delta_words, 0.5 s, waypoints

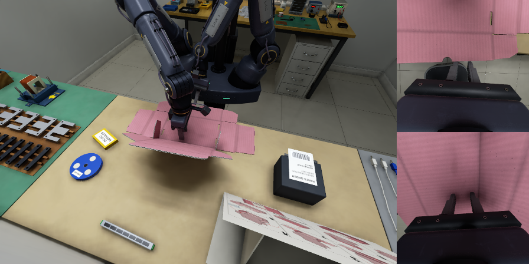R -50 540 449, 0 100 -1, -21 -1 -98, 34. L -21 539 636, -22 91 -34, -94 -11 31, 22. Base. Camera 554, 2 76 64, 100 -2 0

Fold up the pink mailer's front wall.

R left 1 down 15 away 3 tipaway 0 open 1 L left 4 up 10 near 12 tipnear 1 ccw 5 tipright 6 open 1 B500500500
